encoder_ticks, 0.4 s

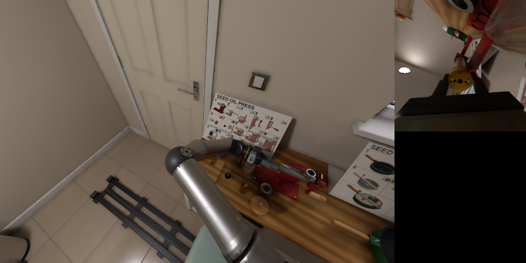R joints -73 82 -58 101 -17 70 96, 470 35 971, -1 -100 0, 87 -1 -49, 51. Torso joints 580. Base. Head 29 49. Camera 0 188 1588, 57 32 -75, 49 -87 0
1218,2980,1388,3199,1859,2840,3138,51,580,0,0,2048,2382,2606

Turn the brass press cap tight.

1219,2982,1390,3197,1858,2841,3136,70,580,0,0,2048,2382,2606
